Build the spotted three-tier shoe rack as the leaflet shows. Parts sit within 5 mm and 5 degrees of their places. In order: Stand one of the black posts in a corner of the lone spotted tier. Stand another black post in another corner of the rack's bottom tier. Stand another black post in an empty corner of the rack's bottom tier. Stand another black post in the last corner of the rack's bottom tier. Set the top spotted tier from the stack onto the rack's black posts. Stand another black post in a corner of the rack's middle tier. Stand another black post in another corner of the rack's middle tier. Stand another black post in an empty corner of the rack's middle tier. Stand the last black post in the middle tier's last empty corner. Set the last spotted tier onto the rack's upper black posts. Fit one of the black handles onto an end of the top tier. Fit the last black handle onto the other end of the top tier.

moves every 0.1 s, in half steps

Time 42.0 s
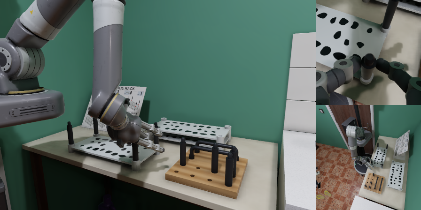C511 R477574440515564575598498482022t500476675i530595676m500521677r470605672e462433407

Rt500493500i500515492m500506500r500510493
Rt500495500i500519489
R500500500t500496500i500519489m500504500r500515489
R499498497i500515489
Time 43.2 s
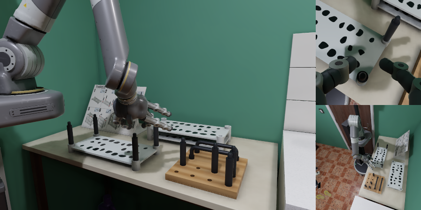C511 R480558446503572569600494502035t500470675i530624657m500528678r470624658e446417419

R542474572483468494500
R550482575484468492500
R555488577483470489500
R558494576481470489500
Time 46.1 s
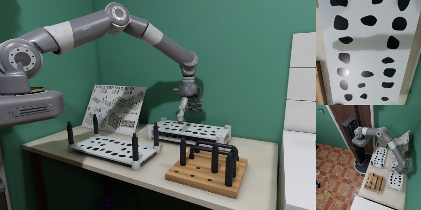C511 R538571516500600500549500587152t500392665i530620659m500607668r470620659e458458480

Rt500488491m500511492
Rt500494495
hold
Rt500503502i500498501m500499500r500498501
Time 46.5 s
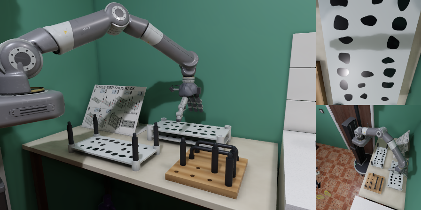C511 R538571516500600500549500587152t500381656i530618660m500618661r470618660e458458480

R500508500t500501501i500499500m500500499r500499500
R500518500t500506505i500497502m500498502r500498502
R500534500t500503504i500496502m500496502r500496502
R500548500t500503502i500497502
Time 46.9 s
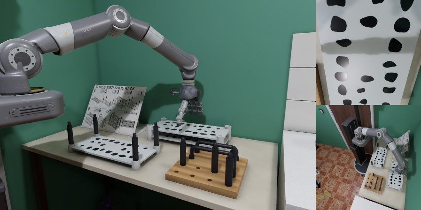C511 R538577516500600500549500587152t500384660i530614663m500614663r470614663e458460480

R498554499t500501500i500499500m500500499r500500499
R498550499t500503502i500498500m500499500r500499500
R500540500t500509508i500490507m500490507r500490507
R500528500i500488509m500488509r500488509
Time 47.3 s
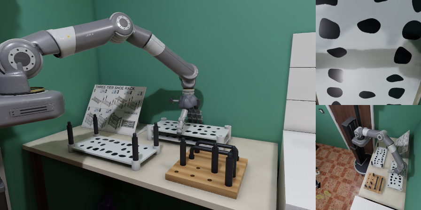C511 R538587516500600500549500587152t500389664i530608666m500608666r470608666e461467481

R500516500t500511508i500489508m500488509r500488509
R500506500t500502501i500501500m500499500r500499500
Rt500507503i500499500m500498500r500498500
Rt500514507i500494502m500494502r500495502
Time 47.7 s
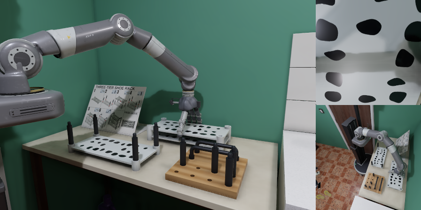C511 R538588516500600500549500587152t500395668i530603670m500603670r470603670e461468481

Rt500521510i500489505m500489505r500489505
hold
hold
R501494498t500518508m500490505r500490505
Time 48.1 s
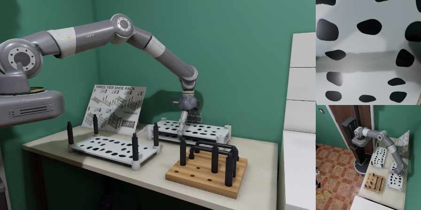C511 R538588516500600499549501587152t500397669i530602670m500602670r470602670e461468481

R501486498
R492464497
R479442493e474446501
R459428483
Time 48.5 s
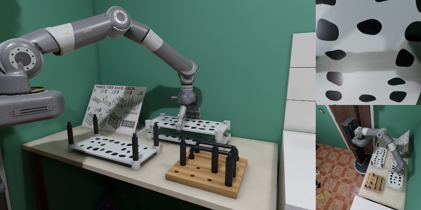C511 R536581515500600500549500587152t500397669i530602670m500602670r470602670e458461481

R440426477
R432432471499502502500
R424438469
R420446469497502501500
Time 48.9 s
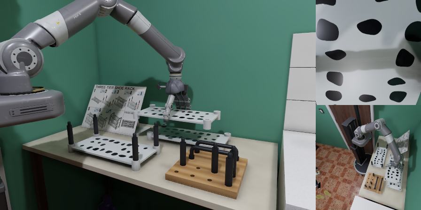C511 R519565508500600501550499587152t500397669i530602670m500602670r470602671e446441477

R413452469
R409460469t500517508m500489505r500489505
R410468468
R408476467
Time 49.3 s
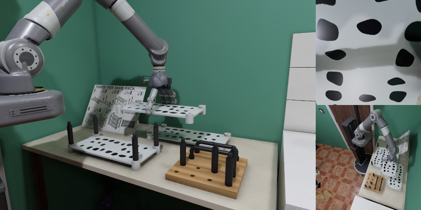C511 R499557501501600500550499586152t500397669i530602670m500602671r470602671e432425471

R405482468
R403488467e441458470
R401494467e443462469
R402496465e449466465
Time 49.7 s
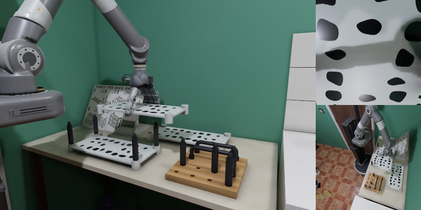C511 R478555494501600500550500586152t500397669i530602671m500602671r470602671e419415463

R405498464499498502500e452468462
R407502462
R410502461t500516508
R417504464
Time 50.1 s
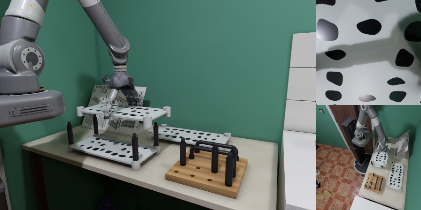C511 R457555486500600500550499587152t500396669i530601671m500601671r470601671e409408454

R430506471
R449510477
R469512487
R486508493
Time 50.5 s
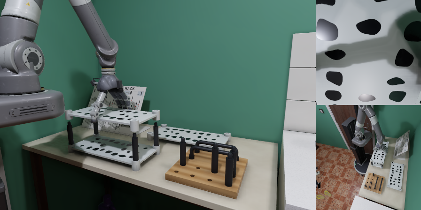C511 R447557482500600500550500587152t500396669i530601671m500601671r470601671e405405449

hold
R500498500
hold
hold
R499506502498498499500
